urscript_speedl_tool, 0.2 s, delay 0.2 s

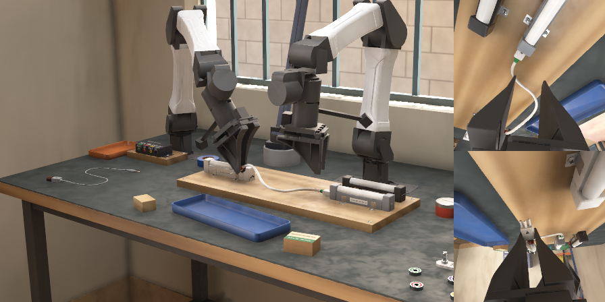R 16 481 1700, 44 79 -43, 67 3 75, 15. L 194 457 1611, -9 100 3, -33 -1 -94, 39. Camera 1350, -1 25 97, 100 3 0

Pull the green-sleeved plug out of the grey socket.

speedl(in_tool([0.000, 0.000, 0.000, 0.00, 0.00, 0.00]), a=5) # right
rq_move(238) # right
speedl(in_tool([-0.009, -0.035, 0.022, 0.02, -0.06, 0.69]), a=5) # left
rq_move(136) # left
